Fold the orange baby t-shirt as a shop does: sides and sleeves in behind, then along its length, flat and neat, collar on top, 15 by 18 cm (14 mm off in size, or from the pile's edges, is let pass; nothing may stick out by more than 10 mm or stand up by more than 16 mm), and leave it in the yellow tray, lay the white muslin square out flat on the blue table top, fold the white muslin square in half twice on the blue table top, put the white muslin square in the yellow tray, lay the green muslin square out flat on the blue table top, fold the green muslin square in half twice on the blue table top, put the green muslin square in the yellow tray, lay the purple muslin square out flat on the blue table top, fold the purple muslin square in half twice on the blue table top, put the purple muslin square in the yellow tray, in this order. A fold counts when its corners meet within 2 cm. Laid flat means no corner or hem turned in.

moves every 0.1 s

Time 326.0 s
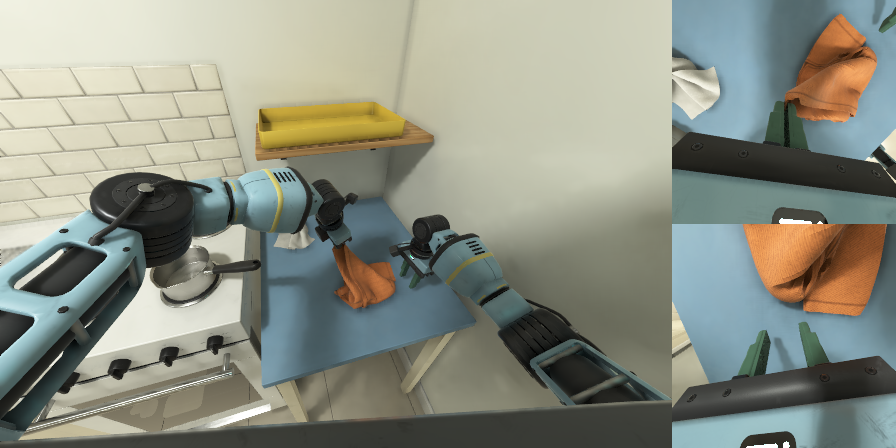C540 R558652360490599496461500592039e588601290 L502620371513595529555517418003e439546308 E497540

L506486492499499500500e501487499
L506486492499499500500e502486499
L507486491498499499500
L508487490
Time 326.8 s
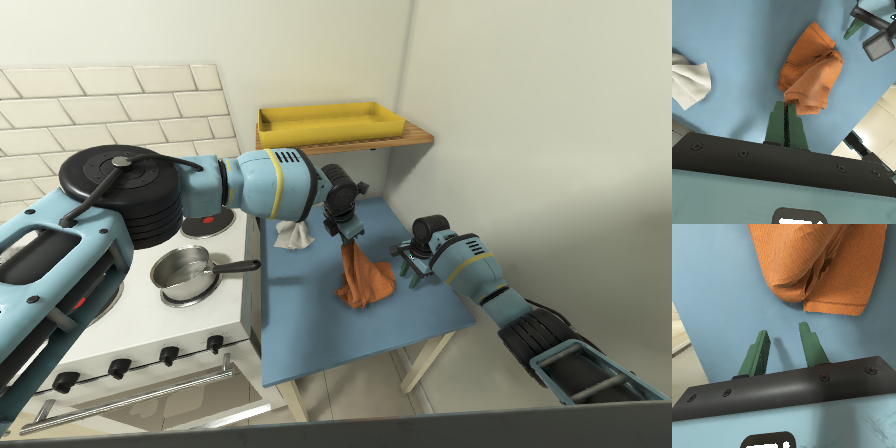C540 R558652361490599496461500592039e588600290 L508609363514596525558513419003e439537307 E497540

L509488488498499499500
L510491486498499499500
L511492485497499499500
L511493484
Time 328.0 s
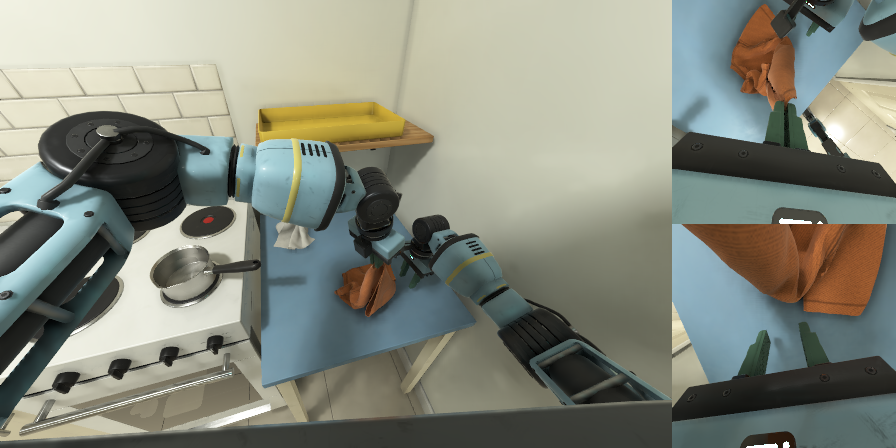C540 R558652360490599496461500592039e588600290 L525602336517597516564502423003e445528305 E497540

L511499482498498499500
L507500489
L503505494
L501515498
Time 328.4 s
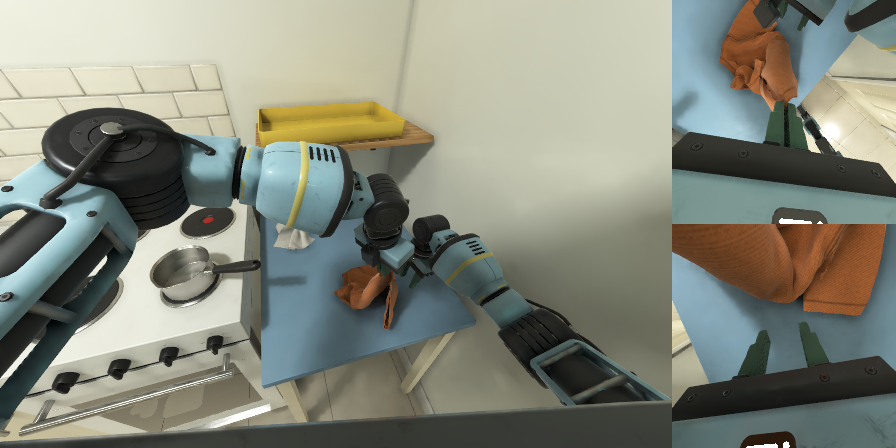C540 R558652360490599496461500592039e588600290 L527603332517597515565500424003e447527304 E497540

L500524500
L499525501
L497521503
L493516507502501500500
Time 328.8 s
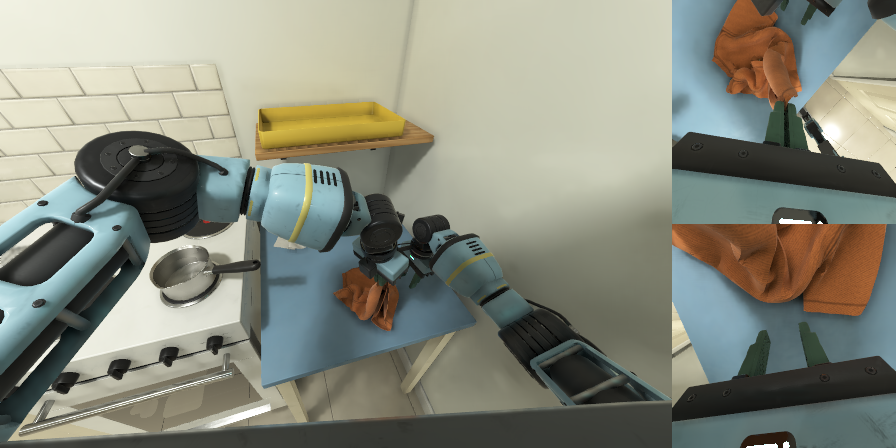C540 R558652360490599496461500592039e588601290 L527612332517597515565500424003e448533305 E497540

L488513512503502501500e495504501
L484512516503503501500e493503501
L483510519503503501500
L482510519503503501500
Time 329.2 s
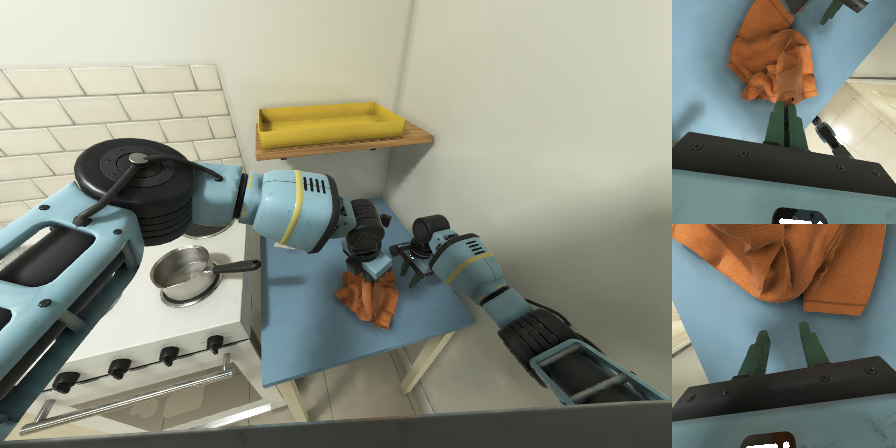C540 R558652361490599496461500592039e588600290 L520618340516597519561505421003e445535306 E497540

L483510518503503501500
L484510516503502502500
L485511514503502502500
L487510513
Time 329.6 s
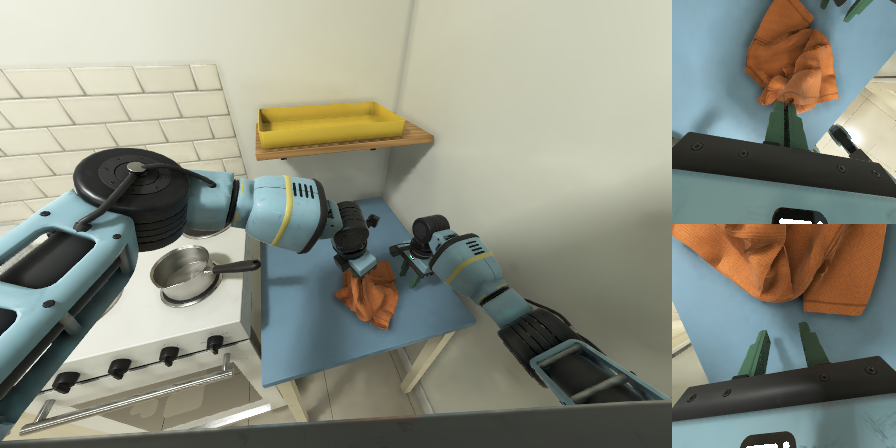C540 R558652361490599496461500592039e588601290 L513622347515596523559510420003e441538307 E497540

L488510513502501501500
L488510512503501501500
L488510511503502501500
L489509511502502501500
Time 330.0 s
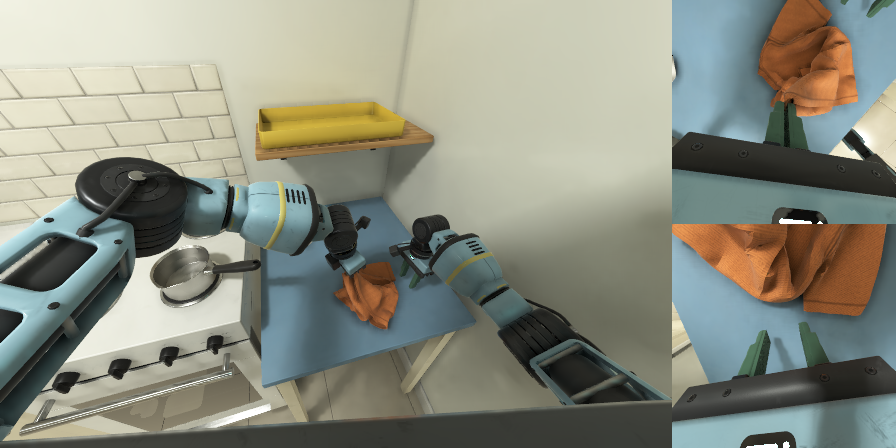C540 R558652361490599496461500592039e588600290 L509626351514596525557513419003e439541307 E497540

L490509510502501501500e498503500
L490509510502501501500e498502500
L490508509502501501500
L490508509502501501500
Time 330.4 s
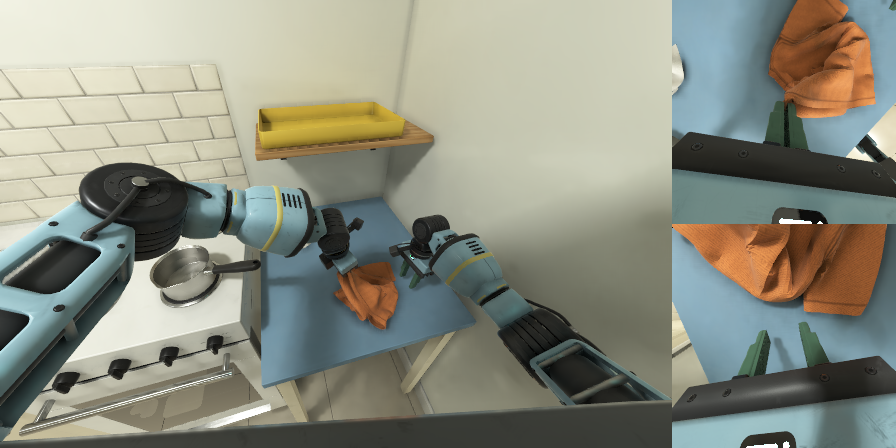C540 R558652360490599496461500592039e588601290 L505630356513595528556516418003e438543307 E497540

L491507509
L492507508502501501500
L493507506
L493506506501501500500
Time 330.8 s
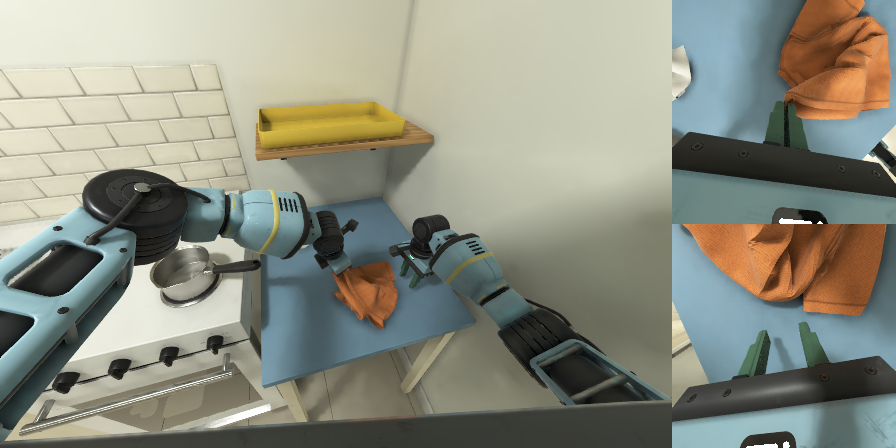C540 R558652360490599496461500592039e588600290 L501633359512595530554519418003e436545307 E497540

L493506506501501500500
L494505506502501501500
L495504505
L497502503
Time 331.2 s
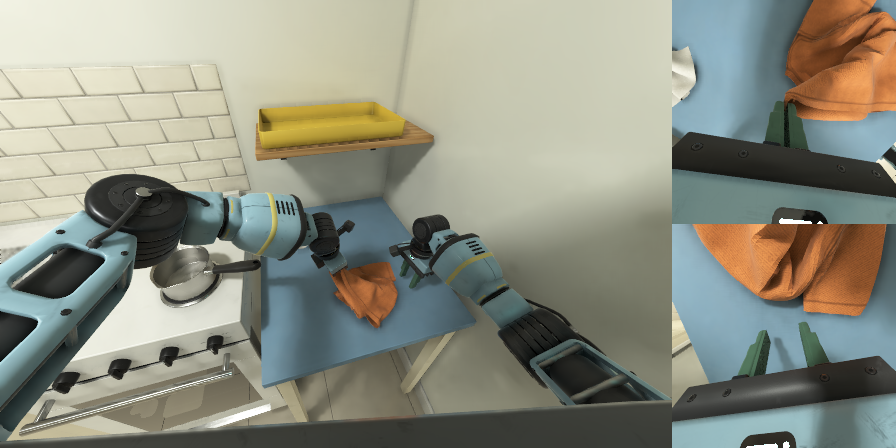C540 R558652360490599496461500592039e588600290 L498635362512594532553521418003e435547308 E497540

hold
hold
hold
R499498498501502501500
R498496495501504501500
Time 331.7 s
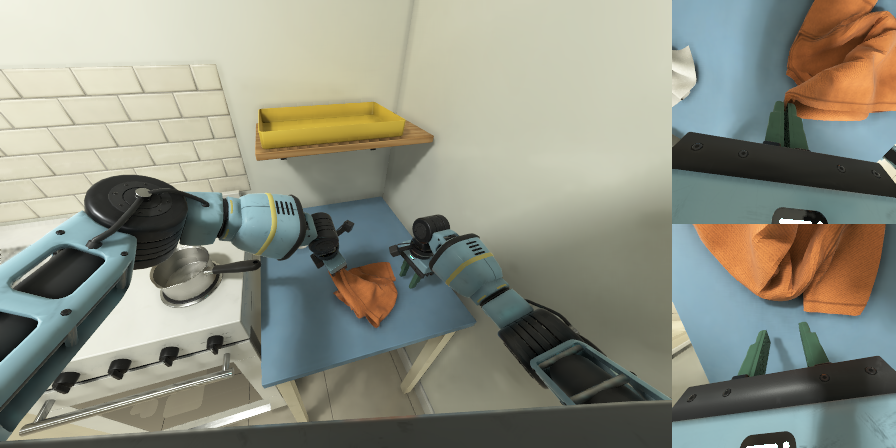C540 R558652360490599496462500593039e588601289 L498635362512594532554521418003e435547307 E497540

R497494493501505501500
R496494492501506501500
R495494492501507501500
R495493491501508502500
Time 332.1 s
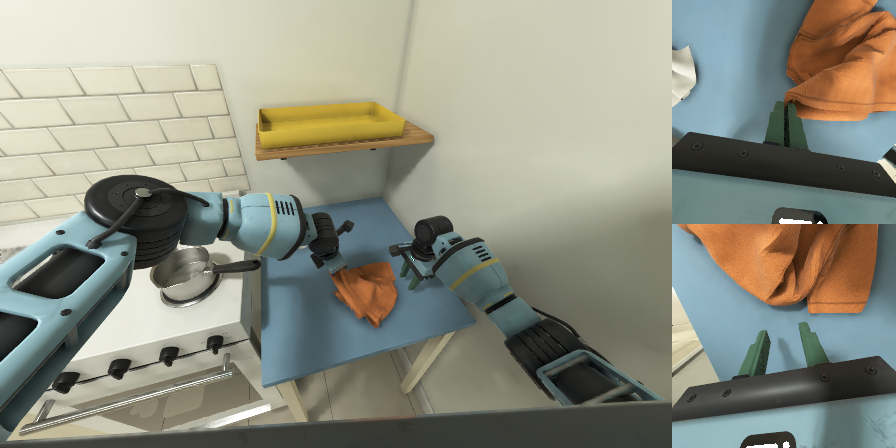C540 R556649357488599499471497596039e590603286 L498635362512594532553521418003e435547308 E497540

R495492490501509502500
R495492489501510502500
R494493488502510502500
R493493488502511502500
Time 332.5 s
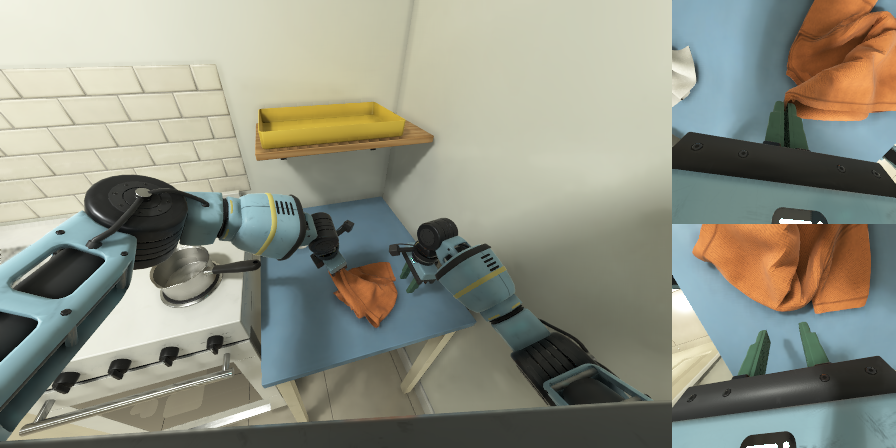C540 R554646352485599503485494599039e593607281 L498635362512594532553521418003e435547308 E497540

R492493488501511502500
R491494488500512502500
R490496487500512502500
R490497488500512502500
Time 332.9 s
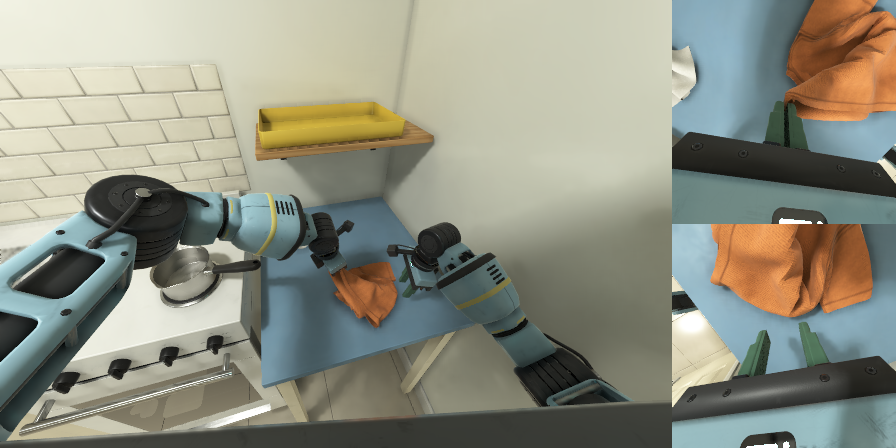C540 R550643347484598507502493600039e593611276 L498635362512594532554521418003e435547307 E497540

R490499488499514502500
R489500487499515502500
R487500487499516502500e489513487
R486501486499517502500
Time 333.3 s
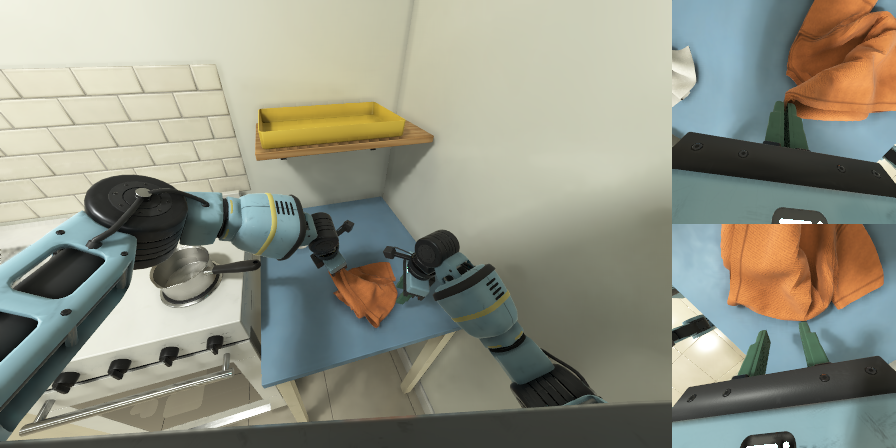C540 R546643341482598511525494597039e589615272 L498635362512594532553521418003e435547307 E497540

R486501486499517502500
R486501487499517503500 L500500500
R486501488499517503500
R486502488499516502500
